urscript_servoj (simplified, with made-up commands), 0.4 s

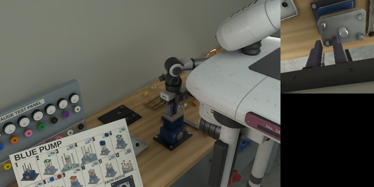R joints 87 103 -68 145 -65 91 -120, 494 -45 1000, 0 0 -100, 2 -100 0, 23. Torso joints 626. Base. Camera -176 713 1751, 64 -55 -54, -67 -74 -3
servoj([1.5149, 1.7966, -1.1897, 2.5335, -1.1306, 1.5892, -2.0959])
rq_move(201)
set_torso([0.626])
set_base([0.000, 0.000, 0.0000])

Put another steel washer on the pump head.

servoj([1.5140, 1.8079, -1.1477, 2.5120, -1.0902, 1.6110, -2.1030])
set_base([0.000, 0.000, -0.0002])
